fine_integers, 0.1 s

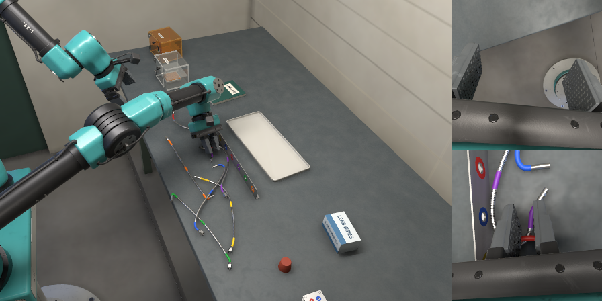R 740 70 23, 13 -64 -76, -98 -20 0, 18. L 499 217 194, 48 0 -88, -36 -91 -20, 94. Camera 429 -876 953, 26 68 -69, 95 -32 4
73967,6980,2327,20141,-16374,7452,1761,49928,21712,19416,-28809,6235,-7333,9400

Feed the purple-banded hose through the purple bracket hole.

73934,6928,2056,20152,-16376,7459,1759,49919,21720,19412,-28811,6227,-7328,9400
